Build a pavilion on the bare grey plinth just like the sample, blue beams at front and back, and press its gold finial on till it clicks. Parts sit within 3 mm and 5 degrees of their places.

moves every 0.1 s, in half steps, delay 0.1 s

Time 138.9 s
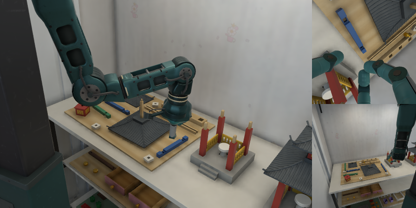C530 R515647467505585553518447583025t500456653i508504653m492505653e452595434

R473516504480468499500
R475516505479470501500
R476516504479470501500
R476514504479470501500
R473516504479470501500
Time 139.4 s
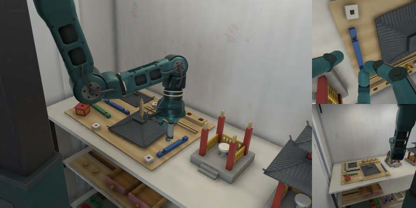C530 R508651467493593537494463593025t500456653i508504653m492505653e451595436

R473516504479470501500
R473516504479470503500
R475514505479470503500
R475514505480468504500
R476516504480468504500
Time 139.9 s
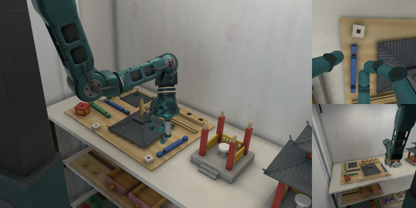C530 R500656468484598512465483592025t500456653i508504653m492505653e449595439

R474518503480470504500
R473520504481470502500
R476522504481472502500
R479524503483474503500
R486530502490482502500
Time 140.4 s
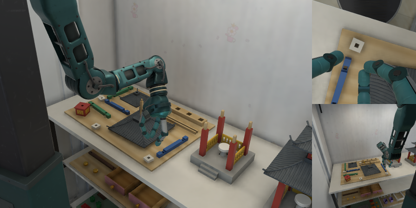C530 R494661468481597489441498581025t500456653i508504653m492505653e448594443

R493532501
R497520501500498500500
hold
hold
R500500500
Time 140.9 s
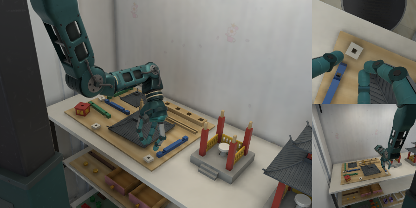C530 R492666468481597485436500577025t500456653i508504653m492505653e448594443

Rt500498500
hold
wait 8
R496518496
R491536491501502498500
R489544490
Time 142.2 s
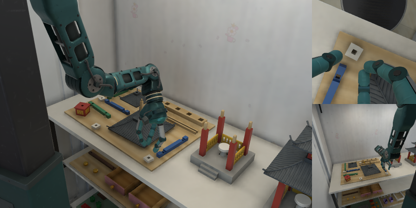C530 R491670467481597485437500577026t500454653i508504653m492505653e448594443

R491542491500502500500
R496538496
R498534499
R503522499
R504510496
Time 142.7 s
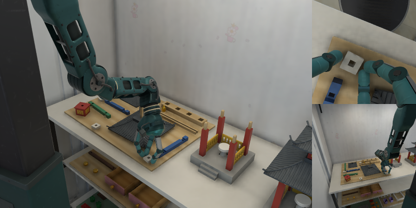C530 R490679466481597485437500578026t500454653i508504653m492505653e449594445

R504502496
R502502496m501500500
hold
hold
hold
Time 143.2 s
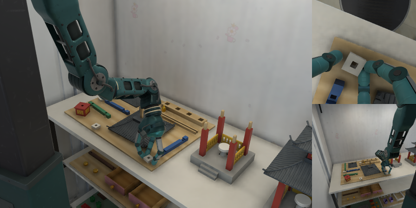C530 R491680465481597485437500578025t500454653i508505653m493504652e450594445

Rm500500501
Rt500503500i496498499m502499500
Rt500505500m503498500
Rt500505500
Rt500505500
Rt500505500
Rt500505500
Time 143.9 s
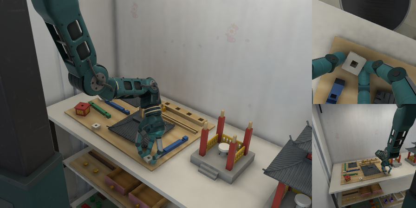C530 R491680465481597485437500578020t500460653i507504654m494503653e450594445

Rt500502499i495497497m504498497
Rt500506498i489494494m510494494
Rt500510497i485491490m515492491
Rt500511497i484491490m515491491
hold
R498500499i484491490
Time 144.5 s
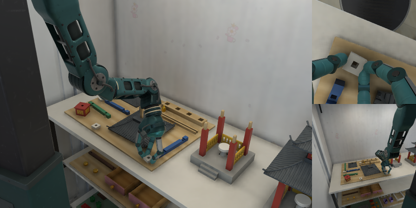C530 R491680465481597485437500578017t500463652i506504653m495503652e450594445

R498496499
R503486499t500508498i486492491m513493492
R515458501t500507499i488493493m511494494
R529432501500498500500m511494493
R548420502500494500500
